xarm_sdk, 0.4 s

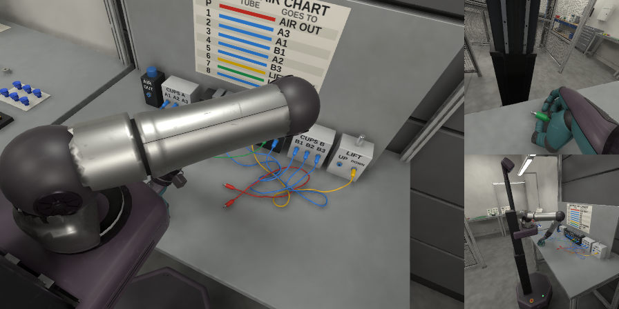R 189 21 875, -24 -30 -92, -78 63 0, 10, tips 18 29 106, 18 65 107, 6 44 74, -10 40 66, -22 39 60. Base. Camera -39 -272 1584, 61 23 -76, 42 -90 7
arm.set_servo_cartesian([188.7, 20.8, 875.4, -180.0, -22.9, -128.8])
arm.set_gripper_position(90)
arm.move_thumb(18.3, 29.0, 105.6)
arm.move_index(17.7, 64.8, 107.0)
arm.move_middle(6.2, 43.6, 73.8)
arm.move_ring(-10.0, 40.1, 66.1)
arm.move_little(-21.7, 38.7, 60.0)
base.move(0.0, 0.0, 0.0)

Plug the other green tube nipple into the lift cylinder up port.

arm.set_servo_cartesian([188.9, 20.1, 871.1, -179.9, -23.0, -128.9])
arm.set_gripper_position(34)
arm.move_thumb(17.4, 32.2, 106.7)
arm.move_index(18.0, 58.5, 108.1)
arm.move_middle(6.2, 43.6, 73.6)
arm.move_little(-21.4, 38.7, 60.0)
base.move(0.2, 0.0, 0.0)
